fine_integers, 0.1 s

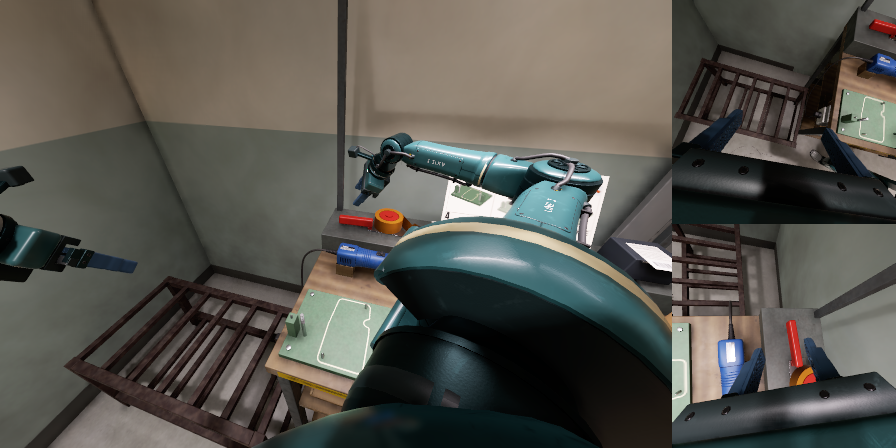R 405 -623 271, 55 -13 -83, 42 -81 40, 55. L 578 -48 332, 24 -50 -83, -91 -41 -2, 110. Base. Head -53 35. Camera 81 -70 607, 49 -65 -58, -80 -60 0
40538,-62279,27100,26421,7765,7421,5537,57752,-4823,33174,23017,-14986,7130,11000,0,0,0,-9295,6174

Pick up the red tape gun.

40538,-66157,23416,27690,7008,7441,5537,57802,-4805,33012,23029,-14987,7110,11000,-7,6,-2,-9281,6178
